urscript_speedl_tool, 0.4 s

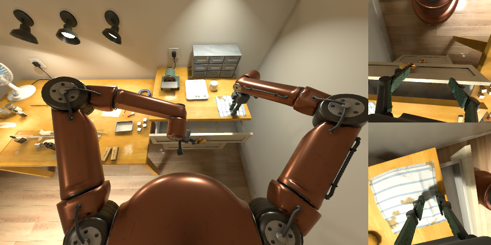R 340 685 526, 0 100 0, 1 0 -100, 35. L -10 681 301, 7 96 26, -97 1 24, 115. Camera 840, 0 85 53, 100 0 0

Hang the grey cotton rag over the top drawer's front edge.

speedl(in_tool([-0.001, -0.001, 0.001, 0.00, 0.00, 0.00]), a=5) # right
rq_move(216) # right
speedl(in_tool([0.000, 0.000, 0.000, 0.00, 0.00, 0.00]), a=5) # left
rq_move(43) # left
